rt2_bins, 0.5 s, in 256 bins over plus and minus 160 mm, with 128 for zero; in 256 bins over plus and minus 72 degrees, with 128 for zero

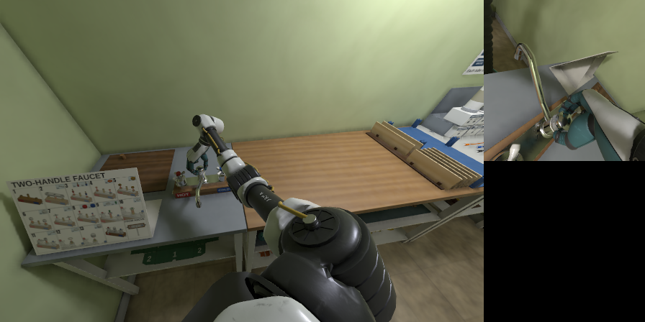R 559 -333 142, 0 0 -100, 23 97 0, 31, tips 16 22 125, 24 69 126, 7 68 126, -10 40 66, -22 40 59. Base. Head -48 42. Camera 50 -67 689, 49 -55 -67, -74 -67 0

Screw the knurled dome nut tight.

0 127 128 128 128 128 125 218 131 153 117 126 116 124 127 116 122 128 128 124 129 128 126 128 128 128 128 128
